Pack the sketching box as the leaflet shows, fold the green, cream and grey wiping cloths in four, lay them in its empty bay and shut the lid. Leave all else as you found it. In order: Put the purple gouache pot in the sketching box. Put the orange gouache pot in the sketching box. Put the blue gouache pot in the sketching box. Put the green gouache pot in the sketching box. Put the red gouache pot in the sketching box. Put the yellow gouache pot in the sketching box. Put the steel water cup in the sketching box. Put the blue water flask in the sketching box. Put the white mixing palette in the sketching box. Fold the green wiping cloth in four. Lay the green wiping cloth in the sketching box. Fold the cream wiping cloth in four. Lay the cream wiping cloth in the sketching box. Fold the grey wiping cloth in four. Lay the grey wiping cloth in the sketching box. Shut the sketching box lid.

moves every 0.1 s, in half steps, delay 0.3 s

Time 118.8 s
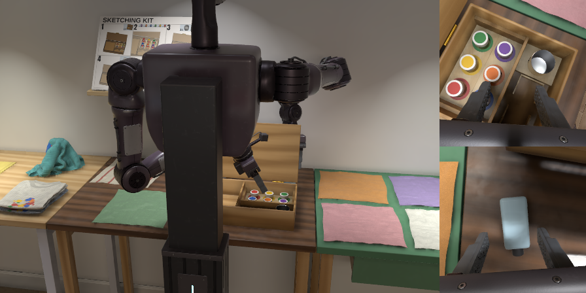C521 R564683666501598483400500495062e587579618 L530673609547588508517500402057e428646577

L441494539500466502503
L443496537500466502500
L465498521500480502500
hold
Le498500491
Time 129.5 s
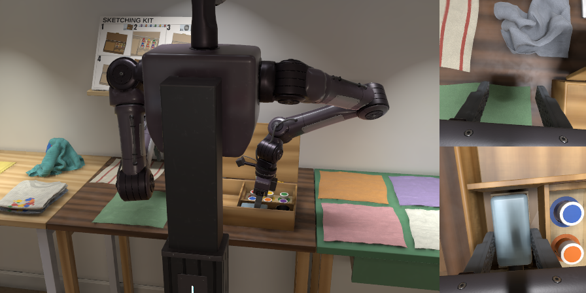C521 R526691601483598503519500598045e608594587 L448668655508594533597500477060e436642551

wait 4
R498500500
hold
hold
hold
R498500498
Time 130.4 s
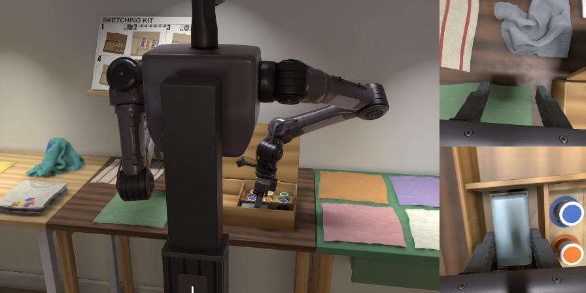C521 R527691601483598503520500598045e608594587 L448668655508594533597500477060e436642551

R497502495
R497508495
R498512498
R500512498
R500512498
R498510500
R498508500
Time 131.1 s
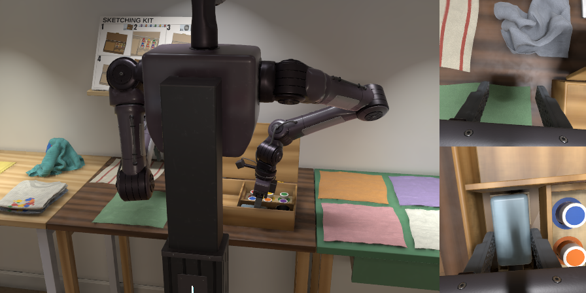C521 R526692601482598503519500598045e608595587 L448668655508594533597500477060e436642551

hold
hold
R498502500
R500498500
hold
R500498498
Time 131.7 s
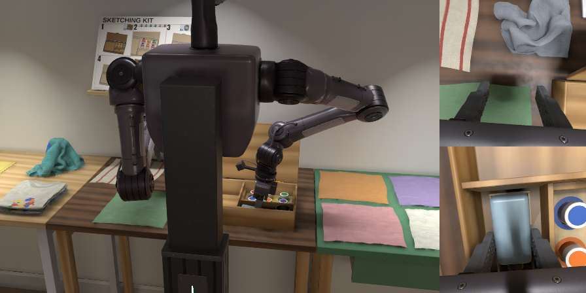C521 R526694600482598503520500598045e607595587 L448668655508594533597500477060e436642551

R501500496499500496500
R498502498498500489500
R498504500497500485500
R496506499497500483500
R496508499497500485500e463514547
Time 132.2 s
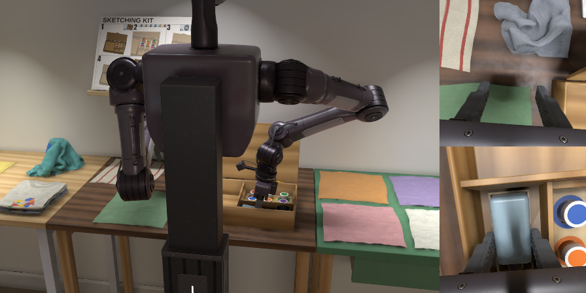C521 R527694601483599503520500598045e607595588 L448668655508594533597500477060e436642551

R496508499497500487500
R498508500
hold
hold
R498502500
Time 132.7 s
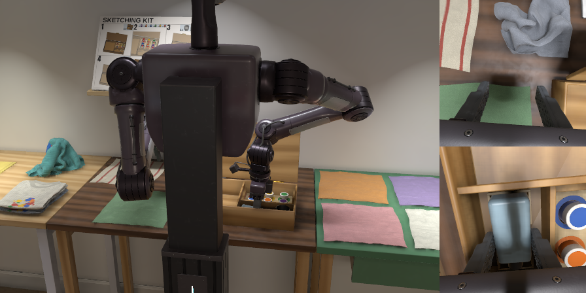C521 R527695601497600501520500598045e599599599 L448668655508594533597500477060e436642551

R498496500
R498494500
R500494498
hold
R503498496
R503498496500500500497
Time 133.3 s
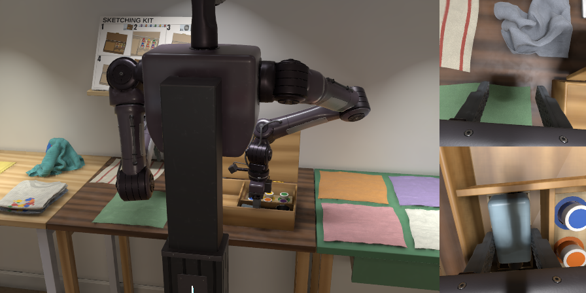C521 R526694601498600500520500598045e598599600 L448668655508594533597500477060e436642551

R500498498500500500497
R498498500500500500497
R498498500500500500497
R498500498500500500497
R498500498500500500497
R498498498500500500497
